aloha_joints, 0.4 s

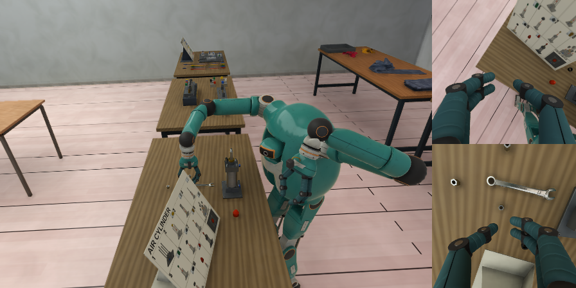R joints 95 42 -80 79 -86 83 66, 530 -98 91, 2 -1 -100, -99 15 -2, 20, tips 0 -19 145, 12 18 146, -12 18 147. L joints 131 121 -88 127 -77 94 -47, 332 422 336, 42 8 -91, 16 -99 -2, 30, tips 0 24 146, 12 -23 147, -12 -23 147. Torso joints 481. Base. Camera 778 973 940, -30 -81 -51, -93 36 -3
[2.281, 2.103, -1.542, 2.221, -1.352, 1.635, -0.827, 0.24, 0.000, 0.024, 0.146, 0.012, -0.023, 0.147, -0.012, -0.023, 0.147, 1.657, 0.726, -1.404, 1.387, -1.507, 1.448, 1.149, 0.16, 0.000, -0.019, 0.145, 0.012, 0.018, 0.146, -0.012, 0.018, 0.147, 0.481, 0.000, 0.000, 0.000]

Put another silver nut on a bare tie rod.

[2.280, 2.103, -1.543, 2.219, -1.352, 1.634, -0.828, 0.24, 0.000, 0.025, 0.146, 0.012, -0.023, 0.147, -0.012, -0.023, 0.147, 1.615, 0.681, -1.424, 1.306, -1.528, 1.411, 1.197, 0.16, 0.000, -0.018, 0.145, 0.012, 0.018, 0.146, -0.012, 0.018, 0.147, 0.481, 0.000, 0.000, 0.000]
